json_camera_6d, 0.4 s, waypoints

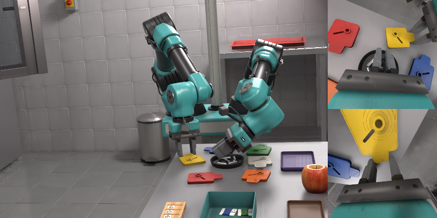R 74 140 1808, 10 98 16, -97 13 -18, 33. L 169 133 1688, -77 62 14, -1 -23 97, 9. Camera 572, -8 -97 -23
{"right": {"position": [0.074, 0.140, 1.808], "rotation": [0.197, 0.135, -0.971, -0.975, 0.132, -0.180], "gripper": 0.033}, "left": {"position": [0.169, 0.133, 1.688], "rotation": [-0.635, -0.751, -0.183, -0.008, -0.230, 0.973], "gripper": 0.009}}

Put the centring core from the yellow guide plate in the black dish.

{"right": {"position": [0.074, 0.140, 1.808], "rotation": [0.197, 0.134, -0.971, -0.975, 0.132, -0.180], "gripper": 0.000}, "left": {"position": [0.169, 0.132, 1.688], "rotation": [-0.635, -0.751, -0.182, -0.008, -0.229, 0.973], "gripper": 0.024}}
